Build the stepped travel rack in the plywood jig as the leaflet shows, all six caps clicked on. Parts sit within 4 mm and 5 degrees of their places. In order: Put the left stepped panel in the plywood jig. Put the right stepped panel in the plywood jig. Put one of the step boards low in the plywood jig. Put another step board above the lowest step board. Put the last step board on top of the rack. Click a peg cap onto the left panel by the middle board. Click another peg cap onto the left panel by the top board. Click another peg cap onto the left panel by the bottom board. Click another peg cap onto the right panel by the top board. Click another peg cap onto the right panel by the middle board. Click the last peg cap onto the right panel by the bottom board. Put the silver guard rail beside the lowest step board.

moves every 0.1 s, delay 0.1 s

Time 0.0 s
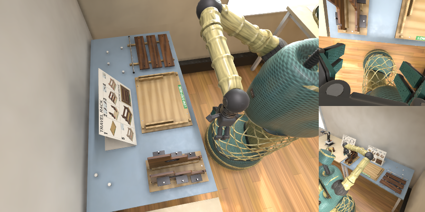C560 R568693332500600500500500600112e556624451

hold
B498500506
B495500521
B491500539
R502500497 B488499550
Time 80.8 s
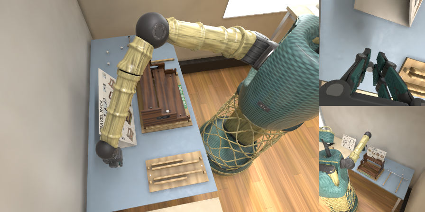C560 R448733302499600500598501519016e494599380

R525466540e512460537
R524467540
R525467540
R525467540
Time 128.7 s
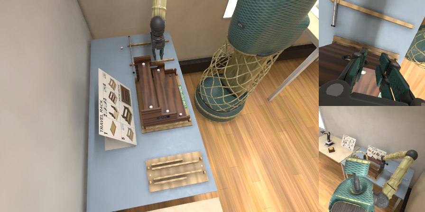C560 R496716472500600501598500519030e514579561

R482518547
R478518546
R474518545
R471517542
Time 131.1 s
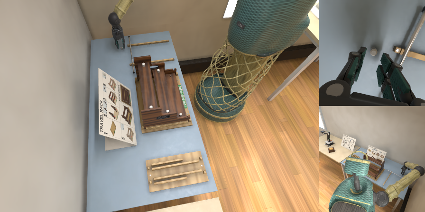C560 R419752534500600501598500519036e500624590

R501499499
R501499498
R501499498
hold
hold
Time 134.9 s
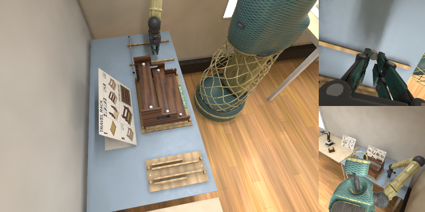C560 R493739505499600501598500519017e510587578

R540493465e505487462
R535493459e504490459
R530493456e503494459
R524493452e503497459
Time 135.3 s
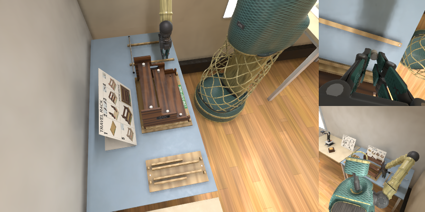C560 R510736490499600501598500519017e513581561

R518493450e503501461
R513495449e502505463
R508498449e502508463
R504506455e499513465
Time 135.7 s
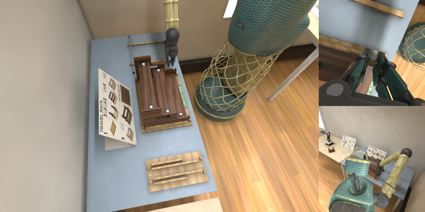C560 R518734469500600502598500519017e514581543

R502515463e497517468
R500519476e497517475
R500519487e498514483
R500511495e498509492
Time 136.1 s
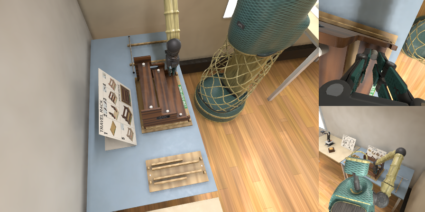C560 R520739453500600502598500519017e514588529

R500504499e500502497
Re500499499
hold
hold
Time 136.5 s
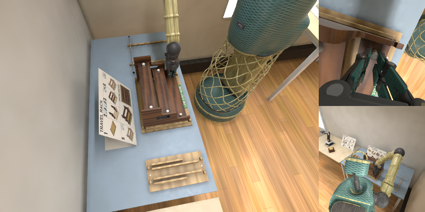C560 R520742452500600501598500519017e513590526

R500505501
R500509501
R500511500
R500510500
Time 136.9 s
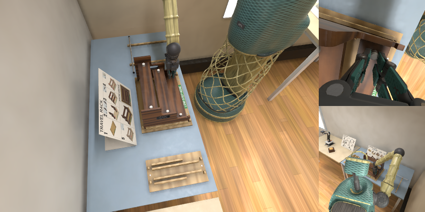C560 R520744452500600501598500519017e513591525

R500508500
R500507500
R500506500
R501505500
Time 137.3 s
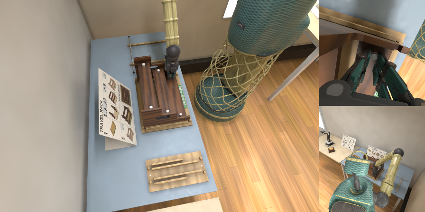C560 R519748452500600501598500519017e512593524

R501505500
R501504500500500500500
R501501500
R501498500
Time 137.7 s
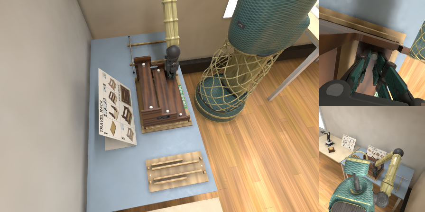C560 R519748452500600502598500519017e512593523

R501497500
hold
hold
R500500500500500500500
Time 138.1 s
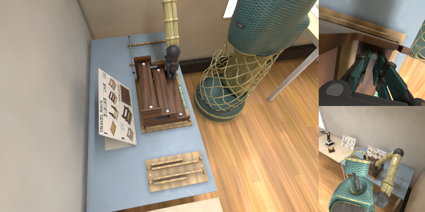C560 R520748452500600501598500519017e512593524

R500500500
hold
hold
R500499500500500500513
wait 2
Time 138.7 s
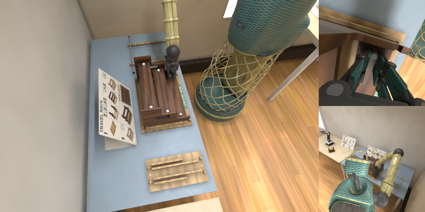C560 R520748452500600501598500519017e512593524

hold
hold
hold
hold
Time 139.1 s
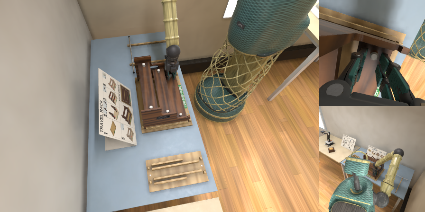C560 R519747452500600501598500519030e512593524

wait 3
R501501501
R500501501501500500500
hold
hold
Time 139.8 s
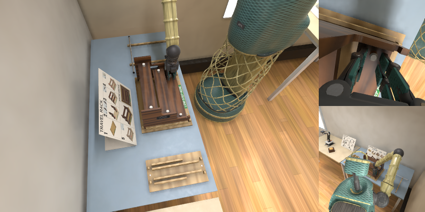C560 R519748453500600502598500519030e512594524

hold
R501488500
R501477502
R501471512
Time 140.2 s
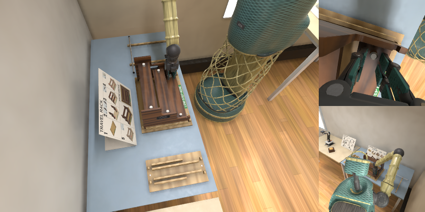C560 R519745453500600502598500519030e512593525

R502473526
R501481540
R499490549e503482539
R494498554e501488540
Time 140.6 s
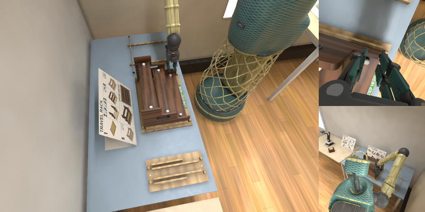C560 R520735466500600501598500519030e514584537

R488504554500500500503
R480507551
R473508547
R465508542
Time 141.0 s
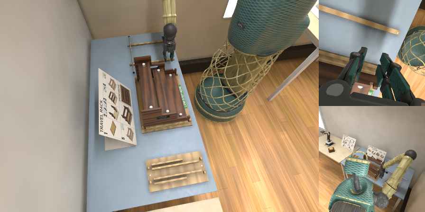C560 R513736488500600501598500519033e513581556

R458508536e494513538
R453508530e494516533
R450509524500500500503e493519529
R448509519e493521524
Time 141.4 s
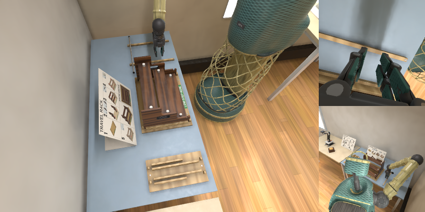C560 R495740503501600501598499519033e510587574

R447508516e493522519
R447507514
R447507513
R446507513
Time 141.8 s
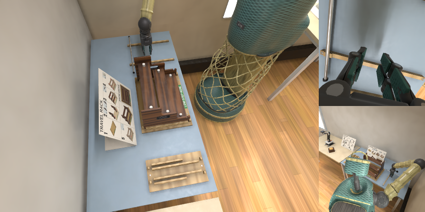C560 R472744510501600500598499519036e507597584

R447508514
R450510515
R454511515
R465510513
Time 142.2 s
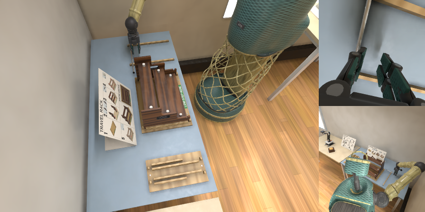C560 R450748516501600500598499519036e503608588

R477507510
R489503504
hold
hold
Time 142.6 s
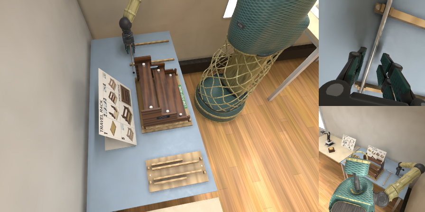C560 R441751520501600500598499519036e501615588

hold
R500499500
hold
hold
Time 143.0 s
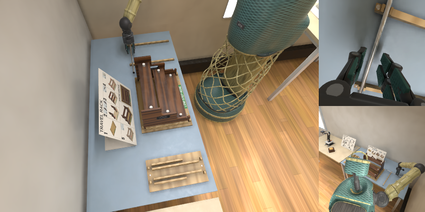C560 R441751520500600500598499519036e501615588

R500499499
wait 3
R501507499
R501514499e497506494
R501518500e496508492
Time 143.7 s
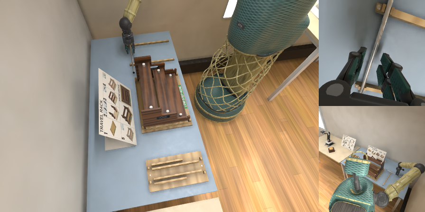C560 R441752520500600500598500519036e501615588

R500516500
R501509500
hold
hold
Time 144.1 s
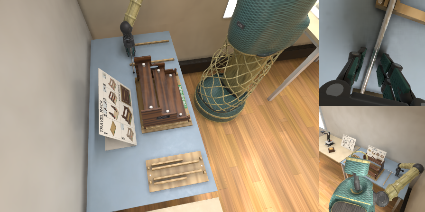C560 R441758520501600501598499519036e500618585

R500499500500500501464
hold
hold
hold
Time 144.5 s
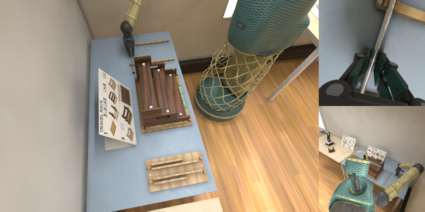C560 R441758520500600500598500519010e500618585

hold
hold
R501489500
R504478500
R515468500
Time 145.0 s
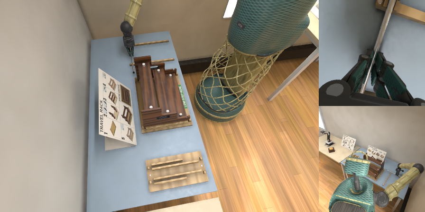C560 R441757520500600501598500519009e500617586

R528464500
R536461499
R540461497e517465515
R542461496e518465513
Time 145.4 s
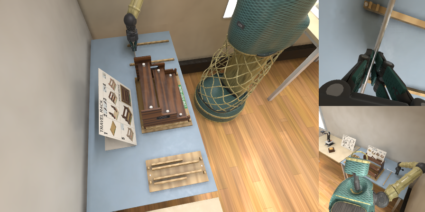C560 R451742520499600500598501519009e506605593

R543461494e518467512
R542462492e518470510
R541462489e517473507
R540467487e515475503
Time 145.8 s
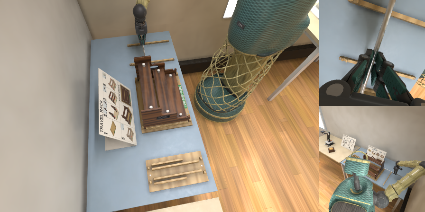C560 R468726517499600500598501519009e514590598

R539474484e512477497
R541487478e507482486
R544497471e502484475
R544501465e499486466
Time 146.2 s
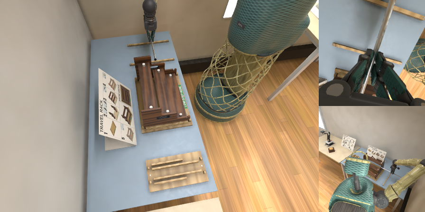C560 R485715511499600500598501519009e519580597

R541502461e498488460
R538503457e497491455
R533505454e496494451
R530509452e495498447
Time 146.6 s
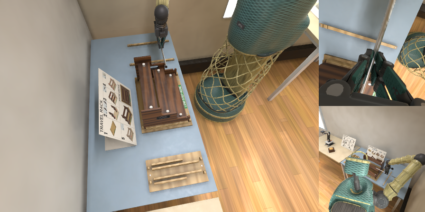C560 R503716495499600501598501519009e519574580

R526512451e495502445
R523513449e496506445
R522513448e497508445
R520514448e499510446
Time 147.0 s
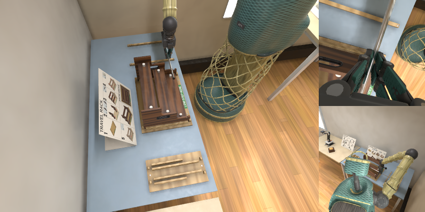C560 R514721474499600501598500519009e517575555

R518514448e501512447
R517513447e502515449
R516513447e504516451
R516514447e505517451
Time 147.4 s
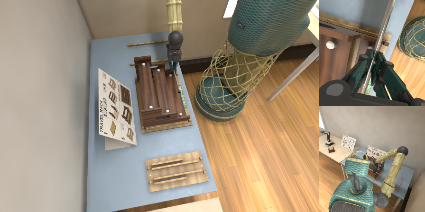C560 R522727452500600501598500519009e517580532

R516514447e506519453
R515513448e508519455
R515514453e508519460
R512511463e507516469
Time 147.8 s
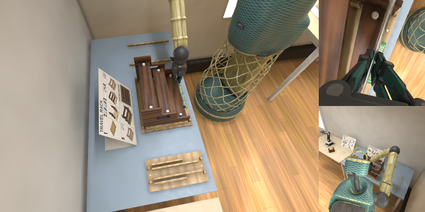C560 R529733430500600502598500519009e520588512

R508508475e505511479
R504504488e502506490
Re501501497
R500499500
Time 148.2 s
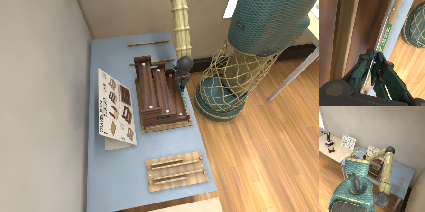C560 R533737418499600501598500519009e522593501

hold
R500500500500500499500
R500505500
R500509500
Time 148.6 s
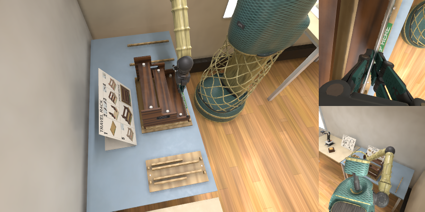C560 R533737418500600501598500519009e522593502

R500512500
R500511500
R500510500
R500509500e502503494
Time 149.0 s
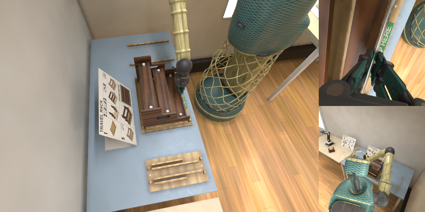C560 R533741418500600501598499519009e521597500

hold
R500501500
hold
hold
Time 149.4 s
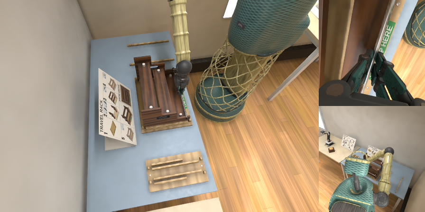C560 R533744418500600501598500519009e522597499

hold
hold
R500500500500500500521
hold
hold
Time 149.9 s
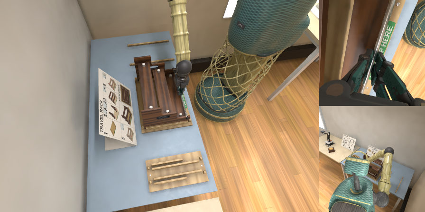C560 R533744418500600501598499519014e522597499

hold
hold
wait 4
R500490500
R500477500500500500523
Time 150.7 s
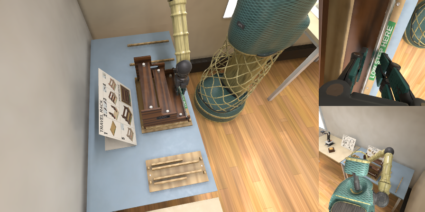C560 R533744418500600501598499519030e521597499

R500462500
R501453500500500500540
R501449500500500500523e507470520
R500451500500500500516
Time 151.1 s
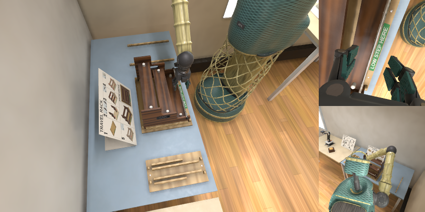C560 R533727418500600500598500519076e522589505

R500461500
R501473500
R500487500
R500496499
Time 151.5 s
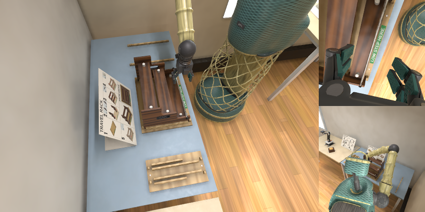C560 R533712418500600500598500519085e525580512

hold
hold
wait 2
R501501500
hold
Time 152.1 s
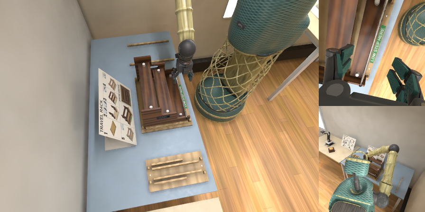C560 R533711418500600500598500519085e525580513

hold
hold
hold
R500500500
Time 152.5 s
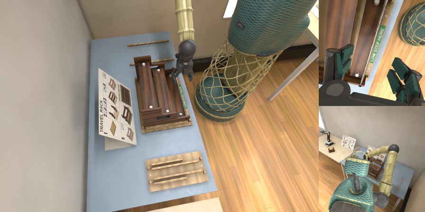C560 R533712418500600500598500519085e525580513

hold
hold
hold
hold
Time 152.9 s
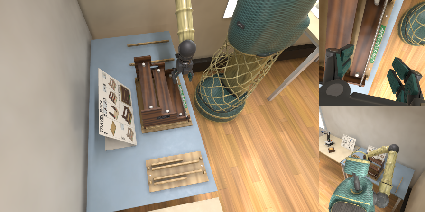C560 R533712418500600500598500519085e525580513

done
